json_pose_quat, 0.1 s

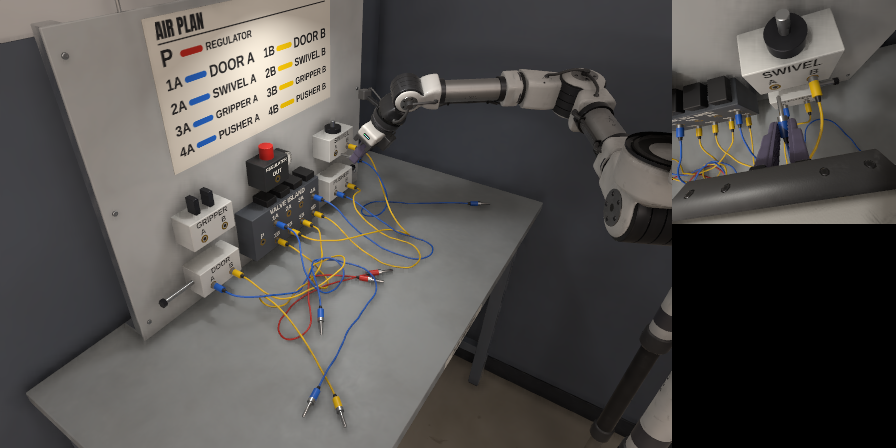R 858 -110 1031, 54 1 -84, 1 -100 -1, 13. Base. Camera 288 804 1576, 47 -67 -57, -82 -57 0
{"arm": {"position": [0.858, -0.110, 1.031], "rotation": [0.004, -0.959, -0.001, -0.282], "gripper": 0.013}, "base": [0.000, 0.000, 0.000]}

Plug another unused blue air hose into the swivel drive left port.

{"arm": {"position": [0.858, -0.110, 1.030], "rotation": [0.004, -0.960, -0.001, -0.282], "gripper": 0.000}}
